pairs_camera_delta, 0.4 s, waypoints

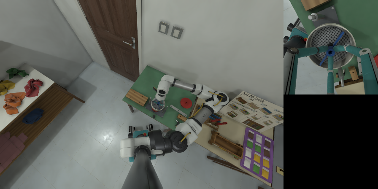R 162 81 918, 4 44 90, 99 -14 2, 15, tips 0 -13 198, 11 7 198, -14 8 198. Base. Camera 1079, 0 -39 -92

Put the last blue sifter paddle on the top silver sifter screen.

position x=+0 y=+5 z=+11 rotation rx=+0.1 ry=+0.0 rz=+0.0 grip=+3 thumb thumb_x=+0 thumb_y=+21 thumb_z=-7 index index_x=-28 index_y=-17 index_z=-14 middle middle_x=+32 middle_y=-18 middle_z=-16 | base forward=+0 left=+0 turn_left=+0.0
